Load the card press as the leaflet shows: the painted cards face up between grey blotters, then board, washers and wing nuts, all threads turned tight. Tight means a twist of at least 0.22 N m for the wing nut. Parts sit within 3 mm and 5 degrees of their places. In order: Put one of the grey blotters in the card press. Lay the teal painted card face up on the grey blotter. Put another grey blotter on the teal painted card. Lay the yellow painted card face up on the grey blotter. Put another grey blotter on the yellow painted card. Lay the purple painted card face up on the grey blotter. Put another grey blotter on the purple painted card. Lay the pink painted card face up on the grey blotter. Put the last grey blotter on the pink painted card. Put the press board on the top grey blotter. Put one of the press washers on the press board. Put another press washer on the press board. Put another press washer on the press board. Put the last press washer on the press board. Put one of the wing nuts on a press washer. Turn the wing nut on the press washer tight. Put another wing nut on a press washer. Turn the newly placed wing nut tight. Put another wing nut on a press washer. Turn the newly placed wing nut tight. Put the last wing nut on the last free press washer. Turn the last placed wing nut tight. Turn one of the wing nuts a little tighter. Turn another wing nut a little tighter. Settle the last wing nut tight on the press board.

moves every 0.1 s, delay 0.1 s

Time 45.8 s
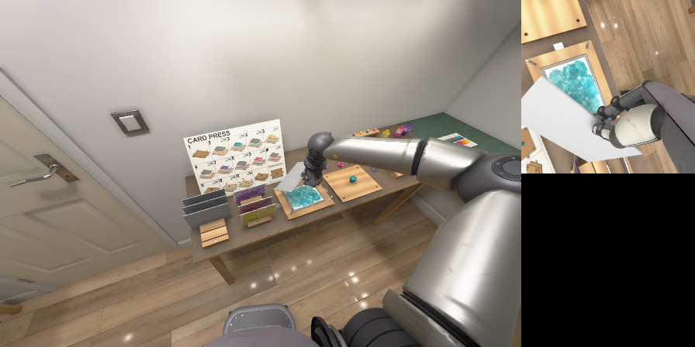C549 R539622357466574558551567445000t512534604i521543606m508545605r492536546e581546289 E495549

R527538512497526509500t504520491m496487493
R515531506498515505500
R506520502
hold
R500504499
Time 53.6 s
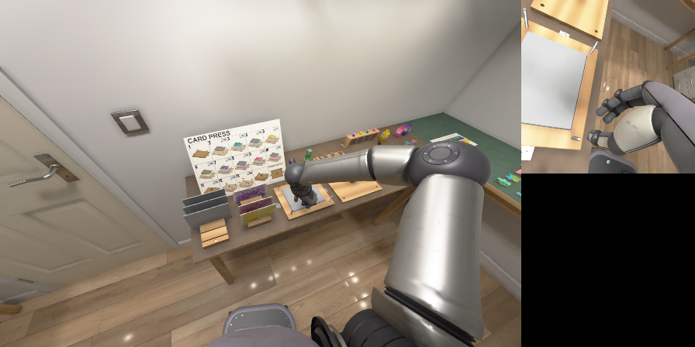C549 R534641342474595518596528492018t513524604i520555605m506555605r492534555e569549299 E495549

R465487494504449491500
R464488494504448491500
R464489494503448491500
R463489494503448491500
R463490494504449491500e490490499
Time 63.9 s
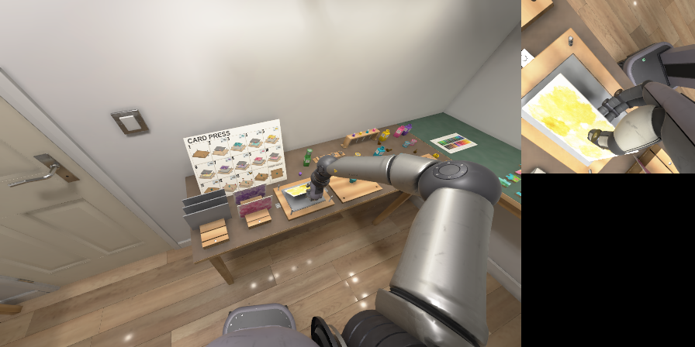C549 R548648361475573564518568429017t513525604i520555605m506554605r492533554e578556296 E495549

R501500493509497500500r500500501
R501504491507497499500
R501510490503497497500
R502516489500497496500
R502520490495498495500
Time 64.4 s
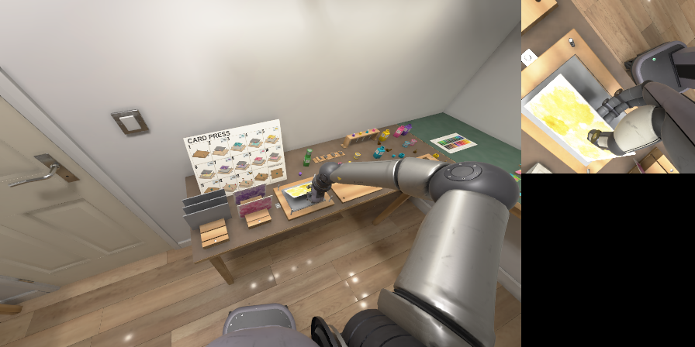C549 R549649359473567570521575437018t513524604i520555605m506554605r492534555e580555294 E495549

R502522492490499494500
R502522495484500493500
R500520497480500492500
R499517499477500491500
R498513500477500491500
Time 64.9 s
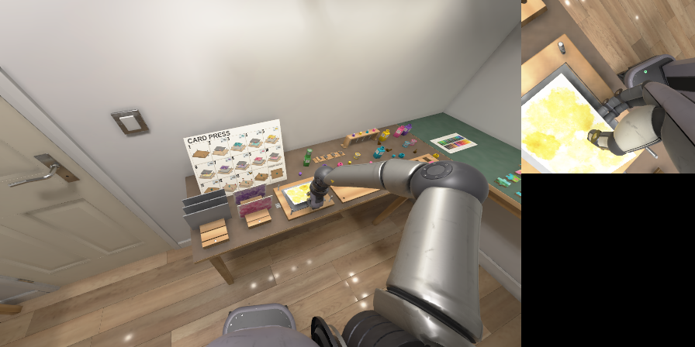C549 R550657356478577559527563428018t513524604i520555605m506554605r492534555e575559298 E495549

R498508499480500493500
R498503496485500495500
R501500492
R503497488
R504496485
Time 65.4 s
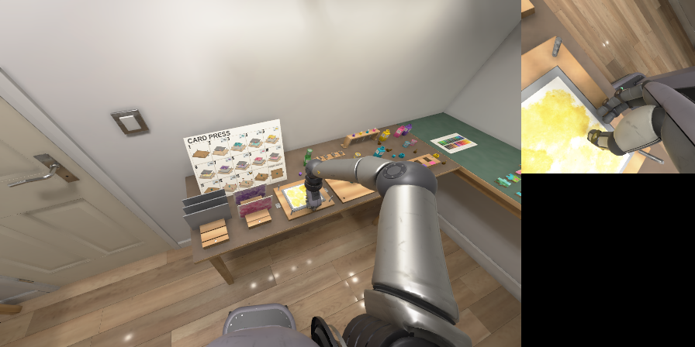C549 R550661355486591538532541415018t513524604i520555605m506554605r492534555e567565304 E495549

R504495486
R502496489
R501497493
hold
hold
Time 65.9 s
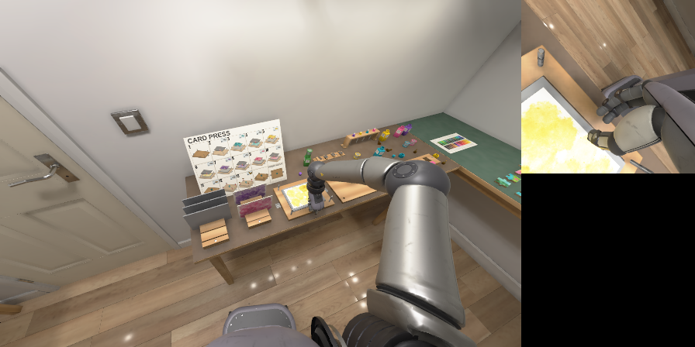C549 R552660351486592537533540414018t513524604i520555605m506554605r492534555e570563303 E495549

hold
R500490498
R500480495500499500500
R495465491500494499500
R486456488501486497500
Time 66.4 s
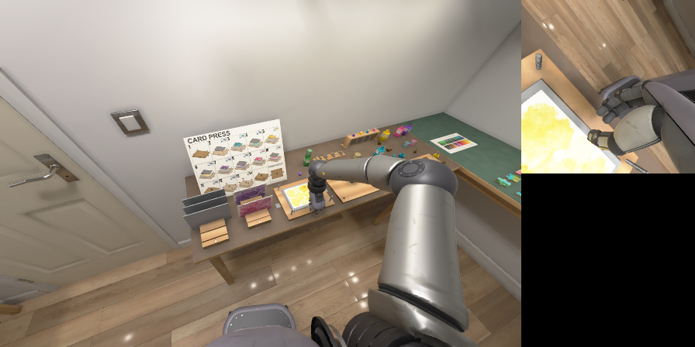C549 R552657350486592537533540414018t513524604i520555605m506554605r492534555e571561302 E495549

R470458488502473494500
R455466488503461492500
R444475490503453491500
R439479490503449490500
R437480491503447490500
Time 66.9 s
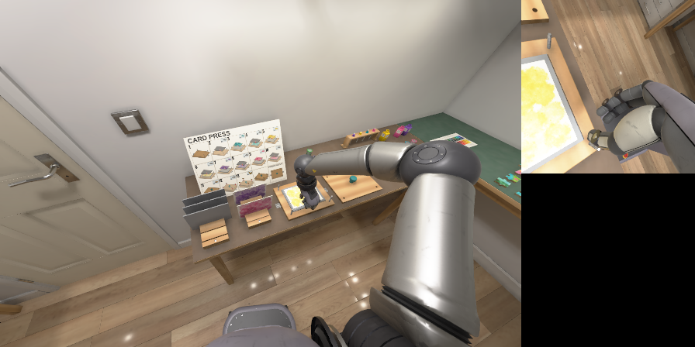C549 R538644346479592533568538437018t513524604i520555605m506554605r492534555e568550300 E495549

R437481490503447489500
R437481491504447490500
R436482490504447490500
R435483491504447490500
R435484491503447490500
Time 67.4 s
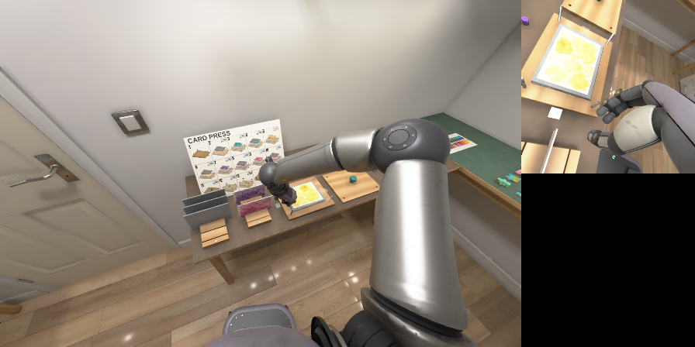C549 R514636342473594519596528500018t513524604i520555605m506554605r492534555e552542302 E495549

R435486491503447490500
R435487492503447490500
R435488492504447490500
R435490492504447490500
R434491492504447490500
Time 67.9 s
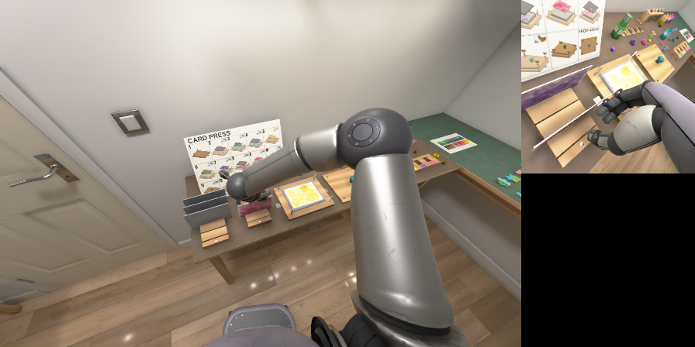C549 R489631338478597505575513565018t513524604i520555605m506554605r492534555e537538302 E495549

R434491492504447490500
R434492492504447490500
R435492492504447490500
R436492492503448490500
R440493492503451491500
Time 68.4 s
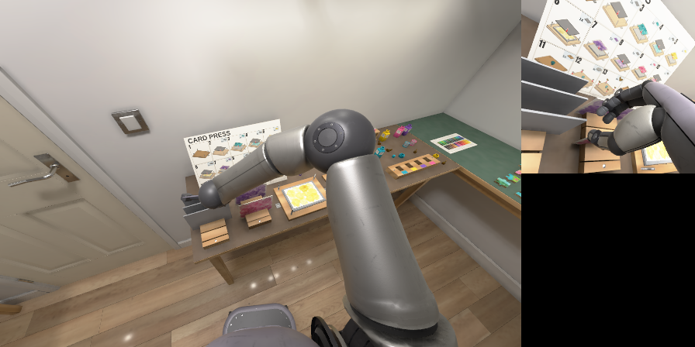C549 R465628335490600499515503599018t513524604i520555605m506554605r492534555e524537301 E495549

R449499493503458493500
R460506494502467494500
R475514496502479497500
R487518498
R495515499
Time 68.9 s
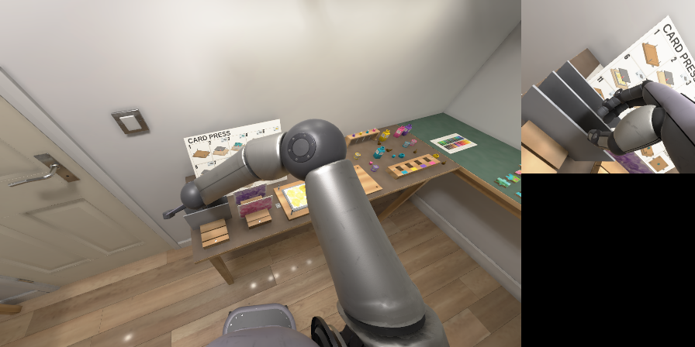C549 R448630333500600499467501594018t513524604i520555605m506554605r492534555e517541301 E495549

R499509500500499500500
hold
R500501499
hold
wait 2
R501507499
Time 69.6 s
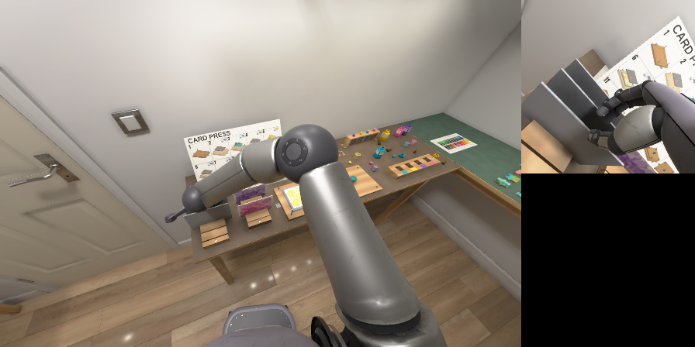C549 R447633333500600500465500594018t513524604i520555605m506554605r492534555e515543301 E495549

R501515499
R501522500501500500500
R500522500
R500516500
hold
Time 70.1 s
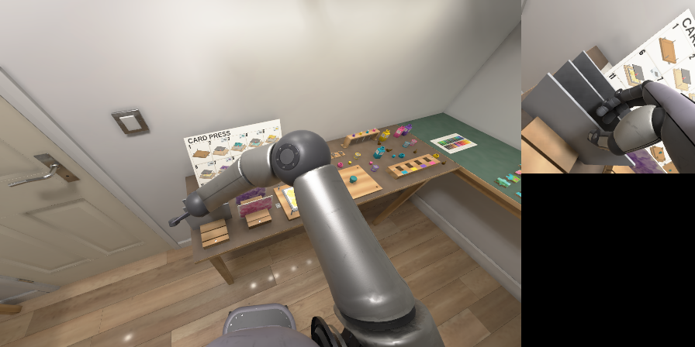C549 R448639333500600500465500594018t513524604i520555605m506554605r492534555e513546302 E495549

hold
Rt500504500i500497500m499496500
Rt500505500i500496500
Ri500496500m500495500
Rt500504500i500496500m500496500
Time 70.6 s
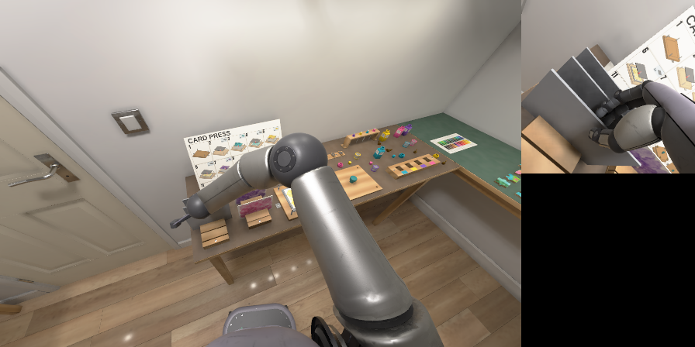C549 R448641333500600500465500594011t513528604i520552605m505551605r492534555e513548303 E495549

Rt500504500i500496500m500496500
Rt500504500i500496500m500495500
Rt500504500i500495500m500495500
Rt500504500i500495500m500495500
Rt500499500i500495500m500501500
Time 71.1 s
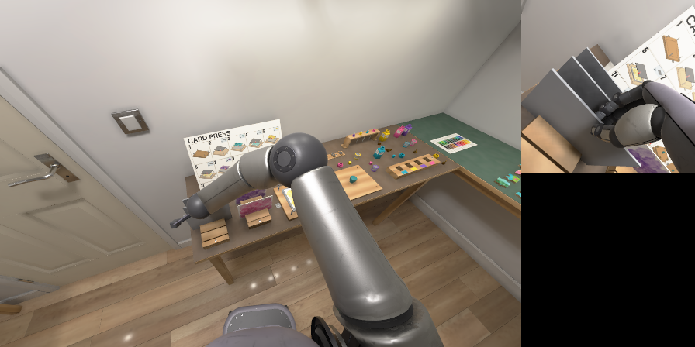C549 R448641333500600500465500594001t513532605i520546605m505545606r492534555e513548303 E495549

Rt501509497i499497499m500496498r500500499
Rt502518492i498494496m499493495r500500498
Rt503524489i497492495m499490494r500500497
hold
Rt502521491i498490496m499489495r500500498
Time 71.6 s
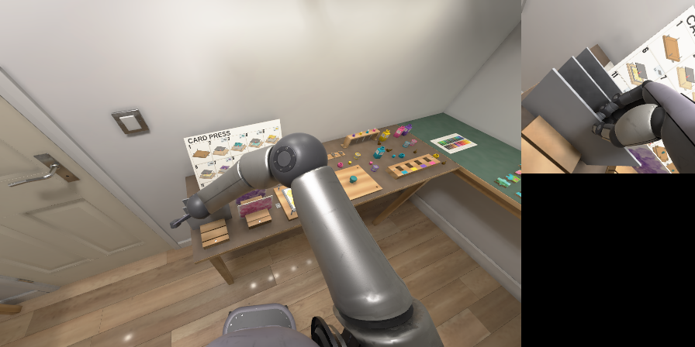C549 R448641333500600500465500594000t513534604i519545605m506544605r492534553e513548302 E495549

Rr500500498
Rr500500498
hold
Rt503521490m500489494r500500498
hold
R500498499
R500491499r500501498
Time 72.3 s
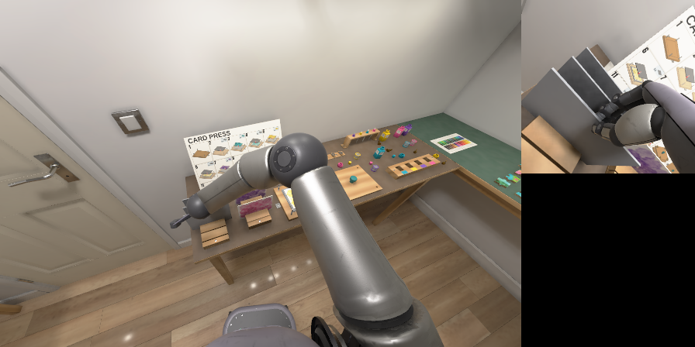C549 R448641333500600500465500594000t513534604i520544605m508544605r492534549e513548302 E495549

R500480499
R500463500
R500448499
R501435499i498491496r500501499
R502429499499502501500
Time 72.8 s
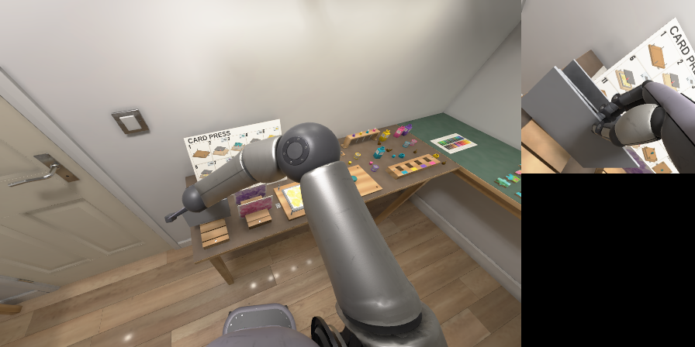C549 R448630333500600501465500594000t513534604i520545605m507544605r492535547e515542301 E495549

R510428501498507503500
R520433502497515506500
R535446505496527510500
R548461507495537513500
R558473509494545516500
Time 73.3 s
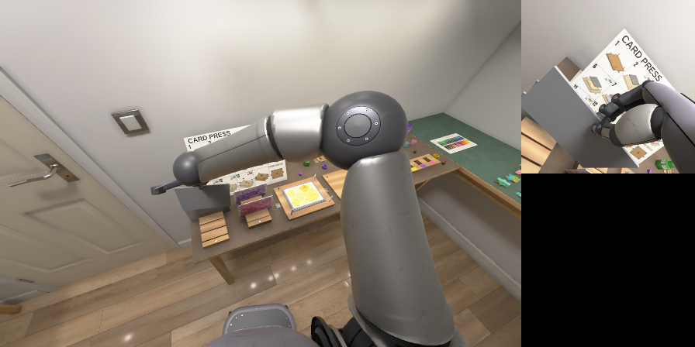C549 R454605334493600498483501598000t513534604i520545605m507544605r492536547e526529295 E495549

R562479510493548517500
R563482510493549518500
R563483509493549518500m497489493
R563485509494549517500e540491483
R562487509494549517500e538493483
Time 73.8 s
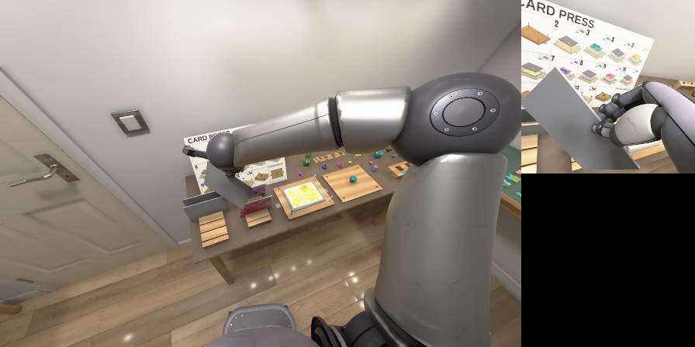C549 R477597339469595501543513589000t513534604i520545605m504544605r492536547e543523291 E495549

R561492510494549517500m501491495
R560499510493549518500
R560508512493550518500
R559517513493549518500
R558526515493549517500
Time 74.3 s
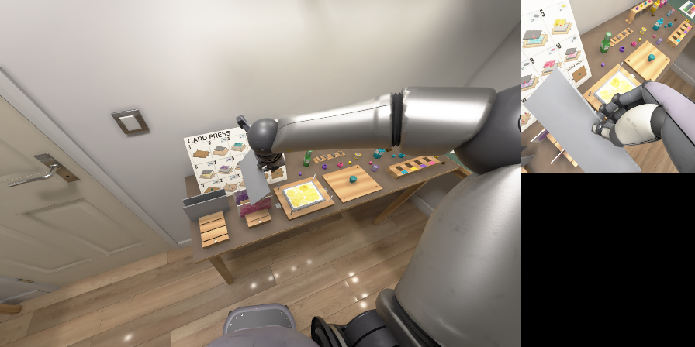C549 R500595344453586520583535543000t513534604i520545605m504544605r492536547e558522285 E495549

R557534516493549517500
R556541517494549517500
R555545517494549517500t501520490
R554547517494549517500
R554547518493548517500
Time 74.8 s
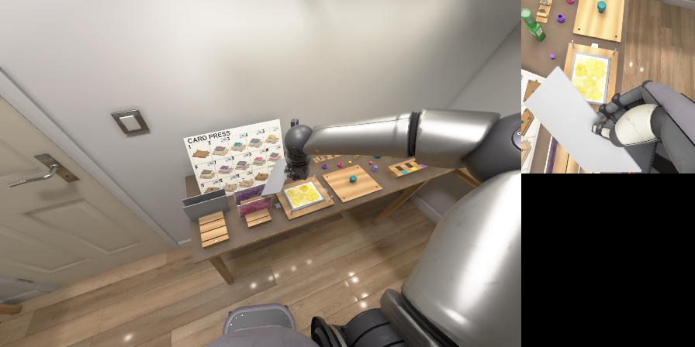C549 R522609351454577543580557483000t513534604i520545605m504544605r492536547e568529287 E495549

R554547518493548517500
R553547518494547516500
R548544516495543515500
R540540514496537513500
R527535509497525509500
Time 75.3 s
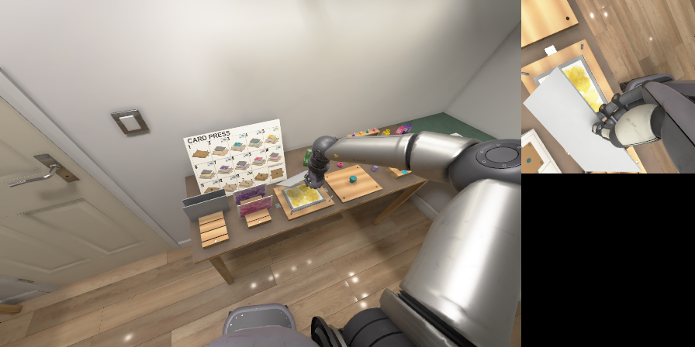C549 R543627359470573561540568438000t513534604i520545605m504544605r492536547e576541290 E495549

R515529504498514505500
R505519501
R501510500500502500500
hold
R499500499t501520491i498489495
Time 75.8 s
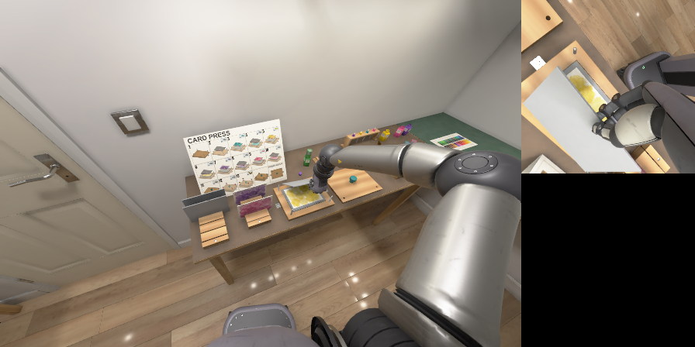C549 R549636361476573564525568431000t513534604i520545605m504544605r492536547e578548293 E495549

hold
hold
hold
hold
hold
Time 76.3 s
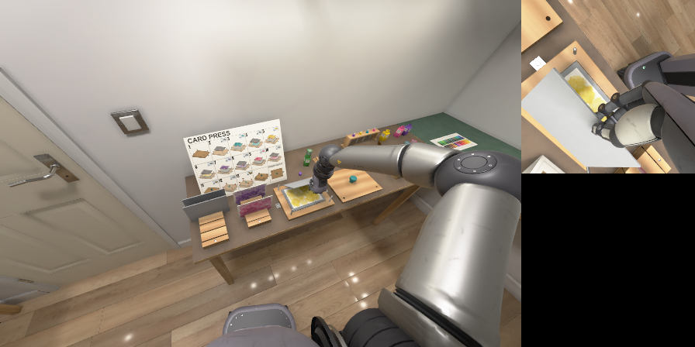C549 R549637361477573564525568431000t512534604i521544605m504544605r492536547e578548293 E495549

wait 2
R499505497500499500500
R500512495501498500500
R501518493501498501500
R501519493501498501500
R500516494
R500511496t500516494i497493497m500493497
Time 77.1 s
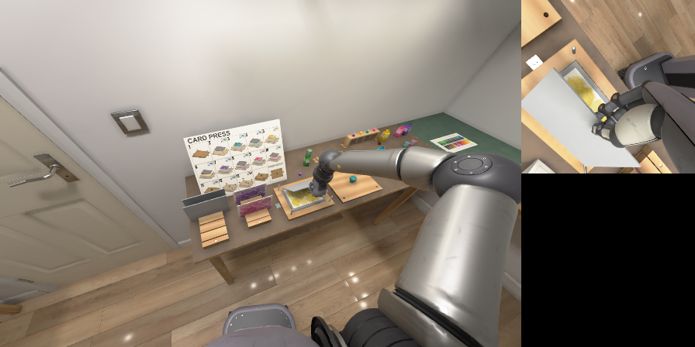C549 R549641360475573564526569432000t512534604i521544605m504544605r492536547e578550293 E495549

R499506498t500506498i499498499m500497499
Rt500499500i500501500m500501500
Rt500498500i501502500m500502500
Rt500497500i501503500m500503500
Rt500496500i501504500m500504500
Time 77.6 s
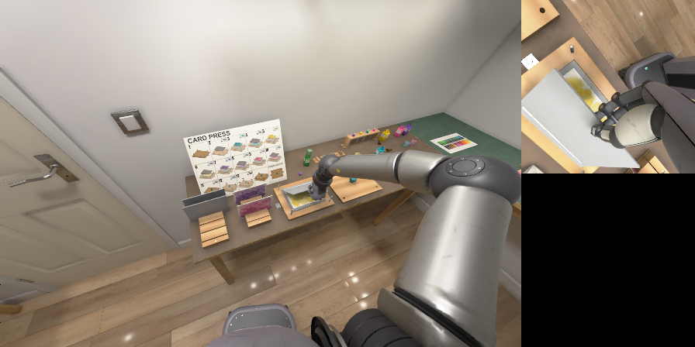C549 R549644359474572564526569432002t512532605i521546605m504546605r492536547e578552294 E495549

Rt500493500i500507500m500507500r500499504
Ri499506500m501507500r500499505
Rr500500506
Ri499502500m501502500r500499505
R500499499501500500500t501499500
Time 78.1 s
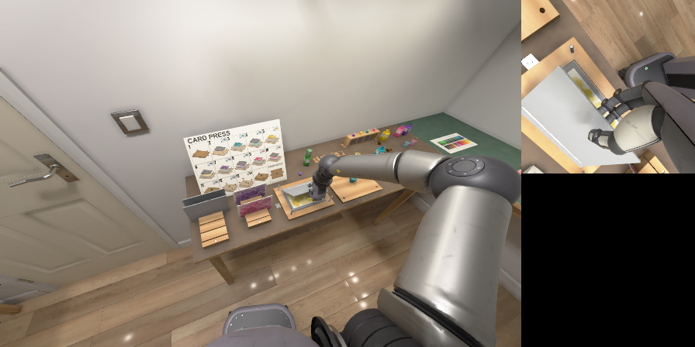C549 R549644359474572564526569432016t512525604i521554605m504554605r492535551e578552294 E495549

R500498497505500501500r500499502
R501498495509501502500e507493491
R501501493508501503500e506493492
R501505491e504496495
R502513489501501501500e501500499
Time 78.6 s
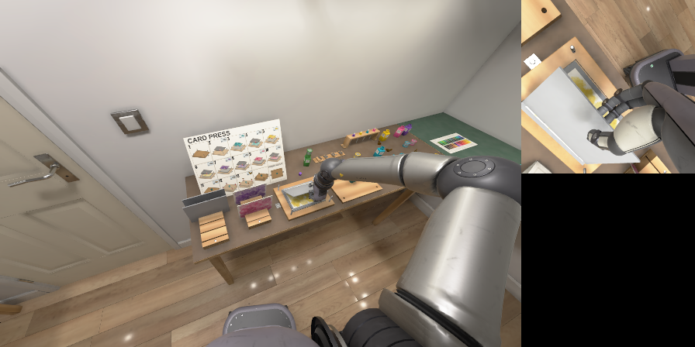C549 R550644358474568569524574437018t513524604i520554605m505554605r492534555e580550292 E495549

R503520487498501499500e500505502
R503525487494501497500
R503527489490501496500
R502527492485501494500
R501526496480500492500
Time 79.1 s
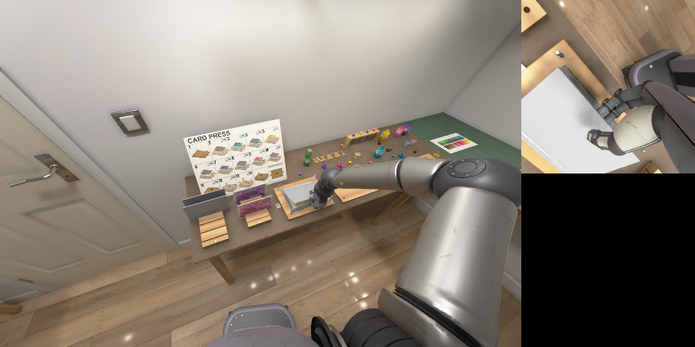C549 R551651354475570567524571434018t513524604i520554605m505554605r492534555e579552294 E495549

R500521498477500491500
R499516500477500492500
R498510497480500493500
R498506495485499495500
R496503493491494497500
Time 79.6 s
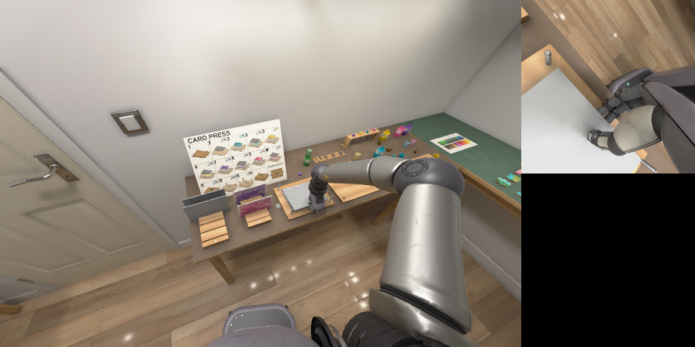C549 R552660352484588545530547417018t513524604i520554605m505554605r492534555e571561301 E495549

R493502494496490498500
R492501499499490499500
R492500504500493500500
R494500508
R495499508
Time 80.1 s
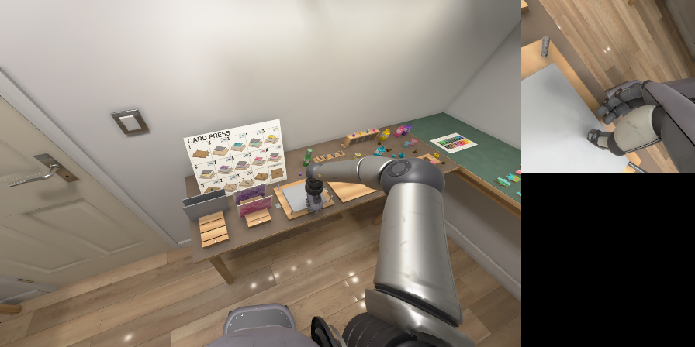C549 R550662351483592536540540417018t513524604i520554605m505554605r492534555e567562304 E495549

hold
hold
R501497495
R503495490
R505494486
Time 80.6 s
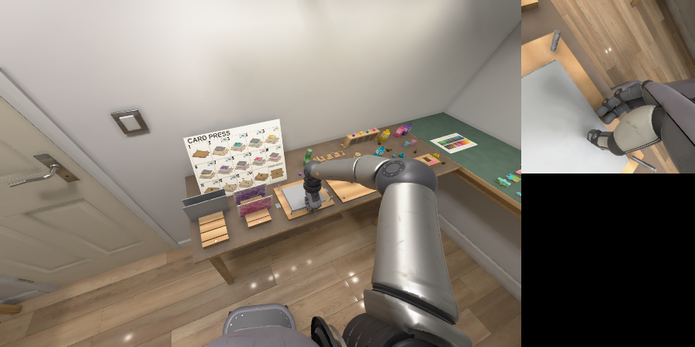C549 R549661353482592536540540418018t513524604i520554605m505554605r492534555e566563304 E495549

R504493485
R503495489
hold
hold
R499499498
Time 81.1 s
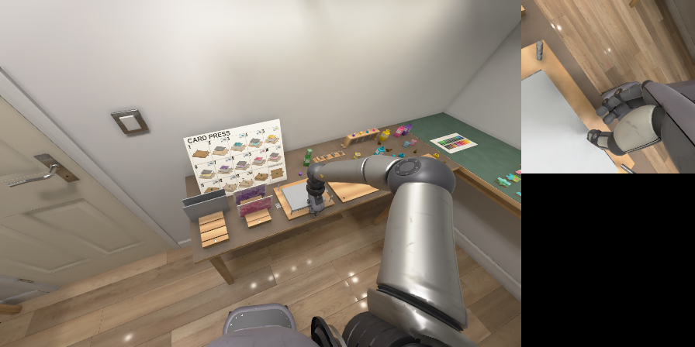C549 R551660349482591536540540418018t513524604i520554605m505554605r492534555e569560302 E495549

R499499499
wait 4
R500499500
hold
hold
hold
R500491497
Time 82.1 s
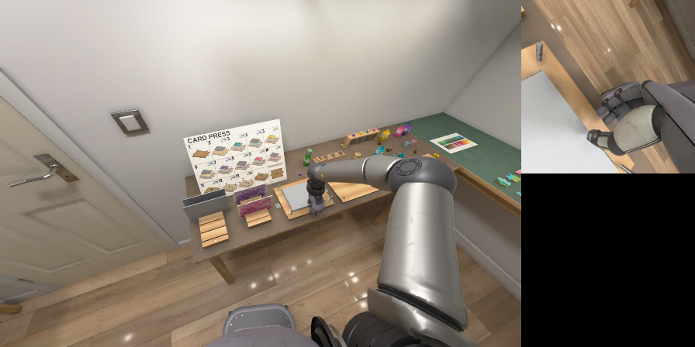C549 R551660349482592536540540418018t513524604i520554605m505554605r492534555e570560302 E495549

R500481495500499499500
R498466493500494498500
R493457492501487497500
R483460496502474495500
R472470501503463493500
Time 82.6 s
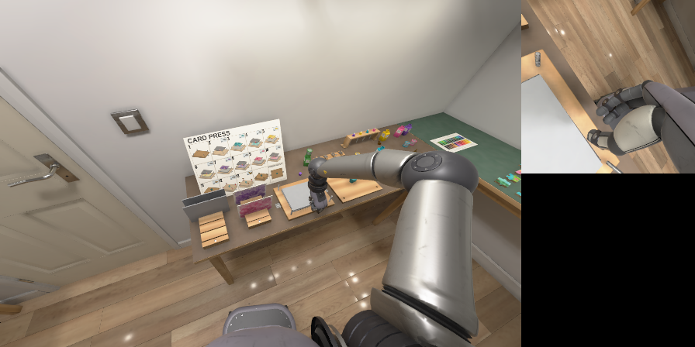C549 R550650347481592535547540421018t513524604i520554605m505554605r492534555e571555300 E495549

R465479506503454491500e474479506
R461484509504450490500
R461486509504448490500
R460486509504448490500
R460487508504448490500
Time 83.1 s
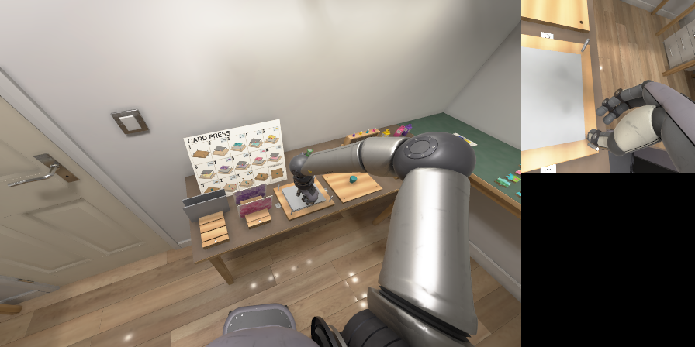C549 R537642349473593525588535466018t513524604i520554605m505554605r492534555e563546301 E495549

R460487509504449490500
R459487509504448490500
R459487509504448490500
R459488509504448490500
R459489509504449490500
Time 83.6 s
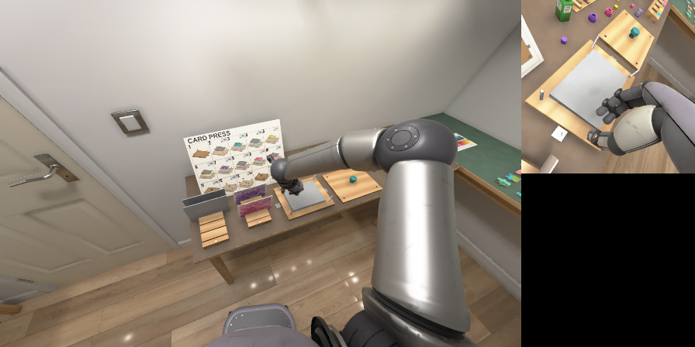C549 R522638352473596511592522533018t513524604i520554605m505554605r492534555e554542302 E495549

R458490510504449491500
R457491510504448491500
R457491510504448491500
R458492510505448490500
R458492510505448490500
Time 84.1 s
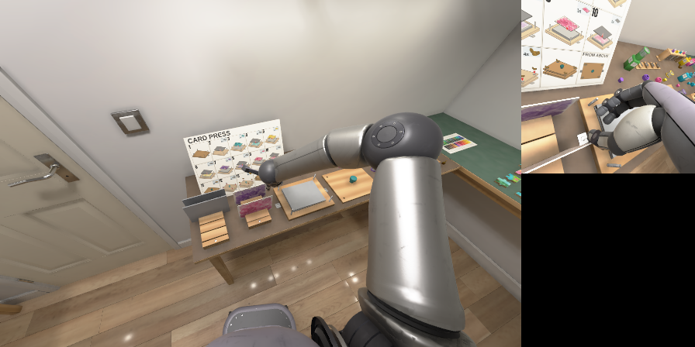C549 R506634356482598500551509586018t513524604i520554605m505554605r492534555e548539302 E495549

R458492510505449490500
R459492509504450491500
R462493508504453491500
R468499507503460493500
R475506505503469494500
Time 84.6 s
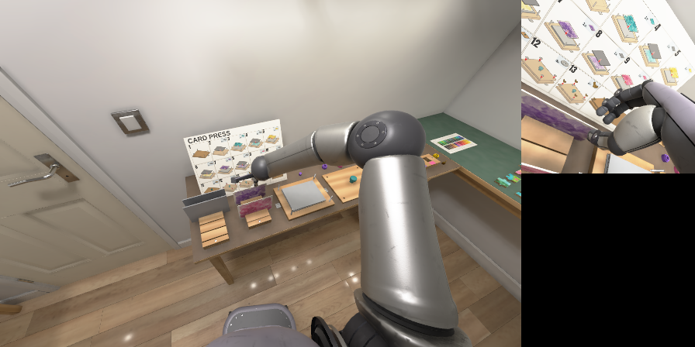C549 R491632360496600498487501599018t513524604i520554605m505554605r492534555e542539303 E495549

R484514503502481497500
R492518501501490498500
R497515500
hold
hold
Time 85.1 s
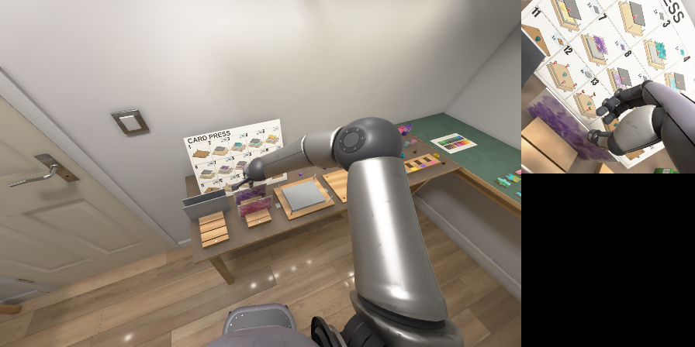C549 R486637361501600500465500594018t513524604i520554605m505554605r492534555e538542305 E495549

hold
hold
R500507499
R501515500500500501500
R501520500
R500521500
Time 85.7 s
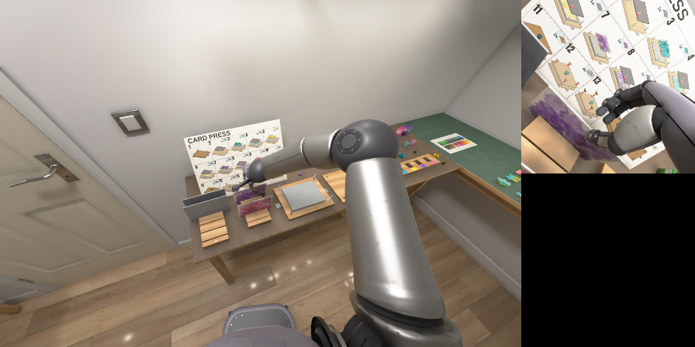C549 R486639361500600500465500594018t513524604i520554605m505554605r492534555e538544306 E495549

R500515499
hold
hold
Rt500504500i500497500m500496500
Rt500505500i500496500m500495500
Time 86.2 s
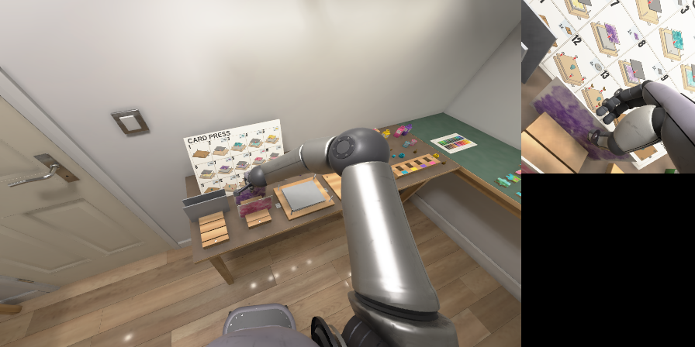C549 R486645361500600500465500594018t513524604i520554605m505554605r492534555e539549307 E495549

Rt500505500i500496500m500495500
Rt500504500i500496500m500495500
Rt500504500i500496500m500495500
Rt500504500i500496500m500495500
Rt500504500i500496500m500495500
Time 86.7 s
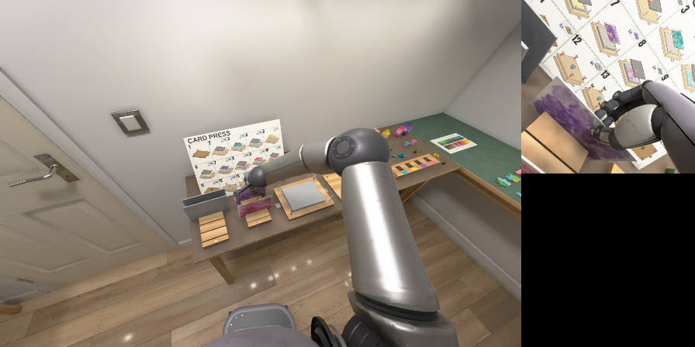C549 R486645361500600500465500594005t513530605i520549605m505547606r492534555e539549307 E495549

Rt500505500i500495500
Rt499500500i500495500m500499499
Rt500508497i499498499m500495497
Rt502517493i498495497m500492495r500500498
Rt503523489i497492495m499489494
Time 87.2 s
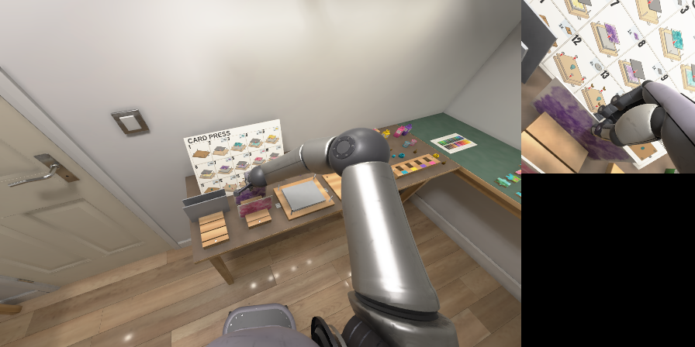C549 R486645361500600500465500594000t513532605i520544606m505544605r492534555e539549307 E495549

Rr500500497
R499499499i498491496m498488494
Rr500500498
Rr500500498
hold
